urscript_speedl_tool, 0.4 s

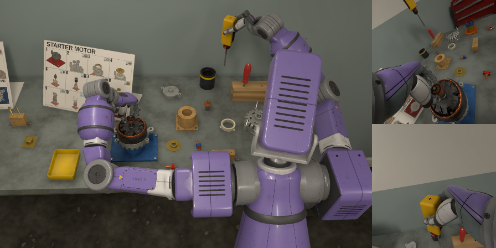R 180 724 1166, -64 71 30, 30 -13 95, 34, tips 24 28 127, 21 79 127, 3 75 128, -13 71 123. L -194 968 932, 0 100 0, -69 0 -73, 23, tips 14 -26 124, 25 -67 126, 5 -61 124, -10 -43 55. Base. Camera 1151, 2 73 68, 100 -2 0

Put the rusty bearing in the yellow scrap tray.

speedl(in_tool([0.000, 0.000, 0.000, 0.00, 0.00, 0.00]), a=5) # right
rq_move(203) # right
set_thumb([0.000, 0.000, 0.000]) # right
set_index([0.000, 0.000, 0.000]) # right
set_middle([0.000, 0.000, 0.000]) # right
set_ring([0.000, 0.000, 0.000]) # right
speedl(in_tool([0.001, -0.001, -0.006, 0.00, 0.00, 0.00]), a=5) # left
rq_move(241) # left
set_thumb([0.005, 0.001, 0.001]) # left
set_index([0.000, -0.001, 0.000]) # left
set_middle([0.000, 0.000, 0.000]) # left
set_ring([0.000, 0.000, 0.000]) # left
set_base([0.000, 0.000, 0.000])
